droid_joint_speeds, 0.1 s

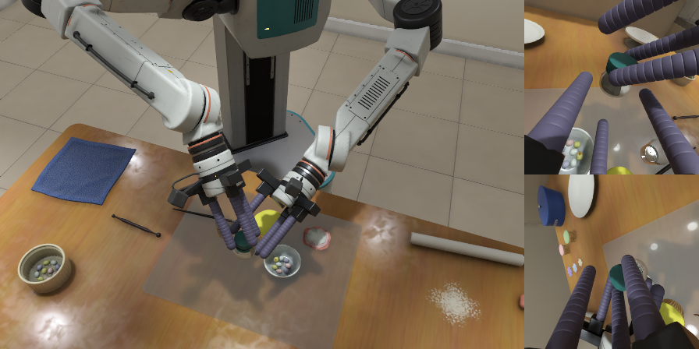R joints 146 61 28 105 75 40 55, 732 -392 167, 71 9 -70, -23 -91 -36, 42. L joints 94 -6 71 61 117 6 12, 715 -373 110, 37 -86 -35, -73 -50 47, 73. Torso joints 571. Camera 1114 -543 815, -59 28 -76, 42 91 1

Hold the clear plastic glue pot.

[-0.01, -0.01, 0.00, 0.00, 0.00, 0.00, 0.01, 0.67, -0.14, -0.11, 0.19, -0.23, -0.07, 0.18, -0.21, 0.37, 0.001]
